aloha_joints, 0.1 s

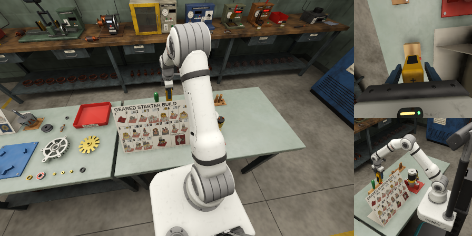R joints -1 38 92 0 49 98, 644 13 183, 0 0 -100, -99 12 0, 62. Torso joints 559. Base. Head -15 53. Camera -4 131 782, 58 -15 -80, -26 -97 0
[-0.022, 0.670, 1.611, -0.002, 0.859, 1.712, 0.56, 0.559, 0.000, 0.000, 0.000, -0.261, 0.926]

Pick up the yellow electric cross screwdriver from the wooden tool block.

[-0.023, 0.671, 1.614, -0.002, 0.854, 1.713, 0.56, 0.559, 0.000, 0.000, 0.000, -0.259, 0.925]
